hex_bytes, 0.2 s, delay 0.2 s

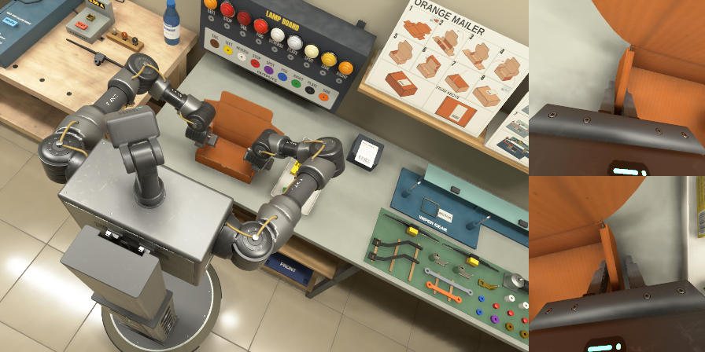R 227 1350 764, 15 90 40, 93 0 -35, 30. L 12 1343 845, 16 89 43, 94 0 -35, 9. Base. Camera 1369, 16 88 46, 98 -18 0

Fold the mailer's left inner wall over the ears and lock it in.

8078077FA800800800B957C480A863800800800EEB800800800
